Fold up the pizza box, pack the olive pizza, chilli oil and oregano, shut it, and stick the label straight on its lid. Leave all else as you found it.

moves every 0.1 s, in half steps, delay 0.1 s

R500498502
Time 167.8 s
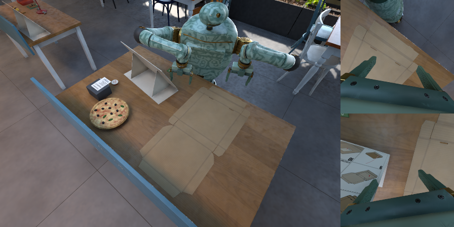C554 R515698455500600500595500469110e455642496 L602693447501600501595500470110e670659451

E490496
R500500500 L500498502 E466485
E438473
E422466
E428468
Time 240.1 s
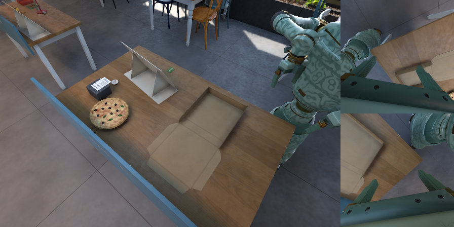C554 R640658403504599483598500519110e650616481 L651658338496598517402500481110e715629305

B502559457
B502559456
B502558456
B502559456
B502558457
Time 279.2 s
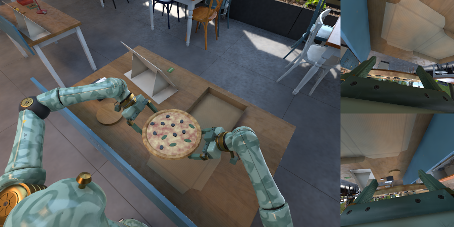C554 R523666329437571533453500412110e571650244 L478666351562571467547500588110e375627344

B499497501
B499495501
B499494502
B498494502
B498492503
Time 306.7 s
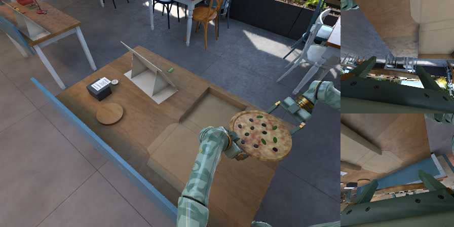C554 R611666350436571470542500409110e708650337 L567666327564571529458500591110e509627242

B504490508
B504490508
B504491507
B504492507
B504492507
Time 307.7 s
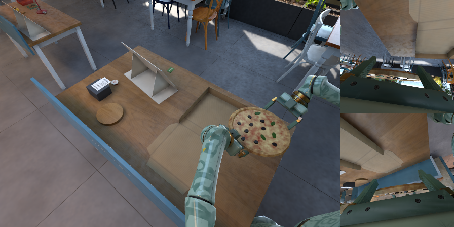C554 R610666356437571467547500412110e708650349 L567666331562571533453500588110e515627243

B501497502
hold
hold
B501499501
hold
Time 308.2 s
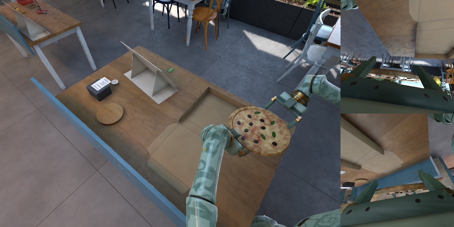C554 R611666356438571467547500412110e708650349 L568665331562571533453500588110e515627243

B501498502
B501497503
B502496504
B502495504
B502494504
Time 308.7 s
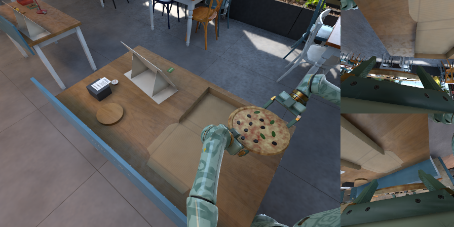C554 R610666357438571466548500412110e708650352 L568665332562571534452500588110e516627243

B503494505
B504493506
B504492507
B504492507
B504491507
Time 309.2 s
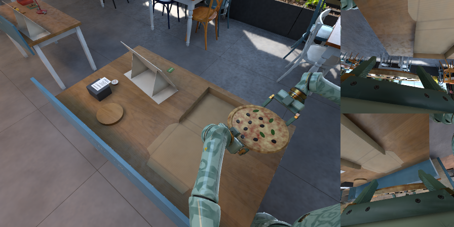C554 R610666360439571465550500413110e708650356 L568666333561571535450500587110e518627243

B504490508
B504489509
B505489509
B506489510
B506488511
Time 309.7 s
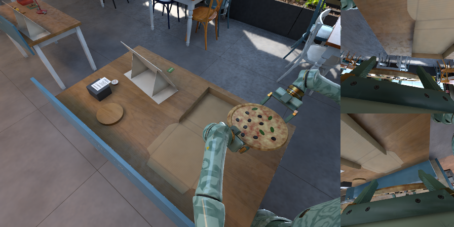C554 R610666363440571463552500415110e707650362 L568665335560571537448500585110e522627244

B505487511
B506486511
B506486511
B506486511
B507486512
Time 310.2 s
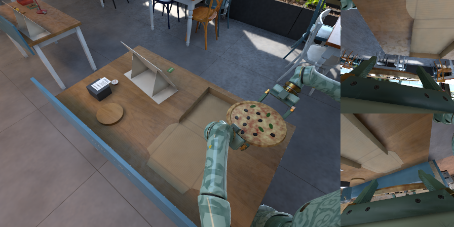C554 R608666368442571460556500417110e706650373 L569666339558571540444500583110e527627245

B507486512
B507485512
B507485513
B507485513
B507484513
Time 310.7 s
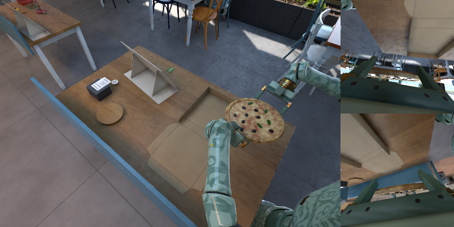C554 R607666373444571457560500420110e704650383 L569666342556571542440500580110e531627247

B507484513
B507484513
B507484513
B507484513
B507485513
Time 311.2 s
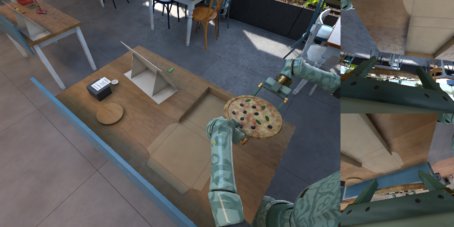C554 R606666379446571454564500423110e702650393 L569666345554571545436500577110e536627248

B507485514
B507484513
B507484513
B507485512
B507486512
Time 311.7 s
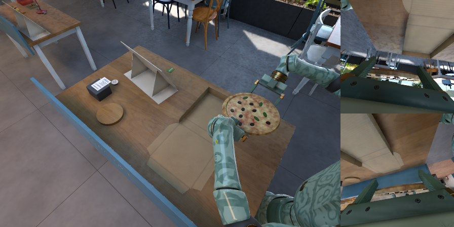C554 R604666383448571452568500426110e700650401 L569666348552571548432500574110e540627250

B507486512
B507486512
B506486512
B506486511
B506487511
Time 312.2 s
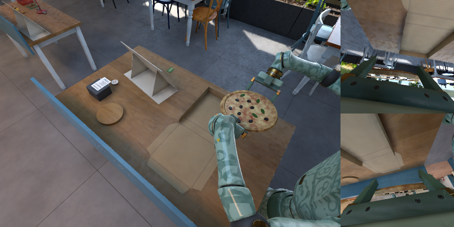C554 R602666388450571450571500430110e697650410 L568666351550571550429500570110e545627251

B506488511
B505488510
B505488509
B505489509
B505490509
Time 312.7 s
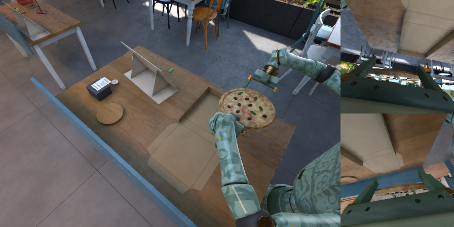C554 R600666392452571448574500433110e695650418 L568666354548571552426500567110e548627253

B504491508
B504491507
B504491507
B503492506
B503493505
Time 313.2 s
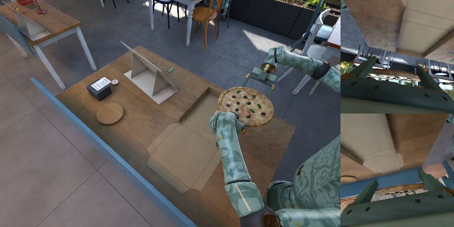C554 R599666395454571446576500435110e692650424 L568665356546571553424500565110e551627255

B503494505
B502495505
B502496504
B502496503
B501497502
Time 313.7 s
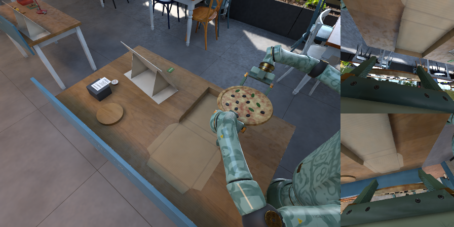C554 R598666397455571445577500436110e691650428 L568665357545571554423500564110e553627256

B501498502
hold
hold
hold
R502498499 L502498499
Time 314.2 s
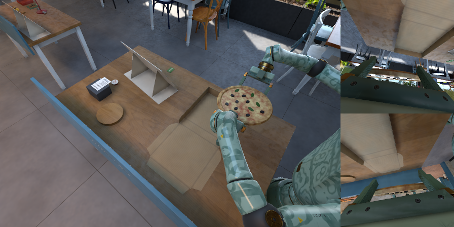C554 R597666397455571445577500437110e690650428 L568666358545571554423500563110e553627256

R502502499 L502502499
R500512500e497516503 L500512500e494536502
R500524500e495534504 L500524500e490566503
R497538500e494546505 L500540500499500498500e488576505
R499546498e495550507 L501546502e488578505
R502548499499500498500e496552508 L503550500e488576505
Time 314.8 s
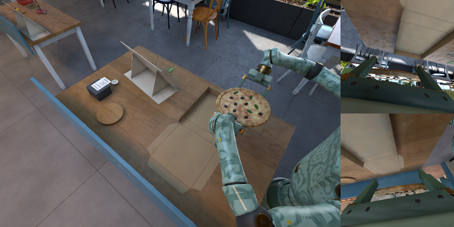C554 R597673398455571445577500437110e690660430 L567673358545571554423501563110e551643257

R500542497e495548509 L503544500e488566505
R499540498e495548509 L503540500e488562505
R500538497e496546511 L503540500e488560505
R500540497e496546511 L503540500e488560505
R500538497e496546511 L503538500e488558505
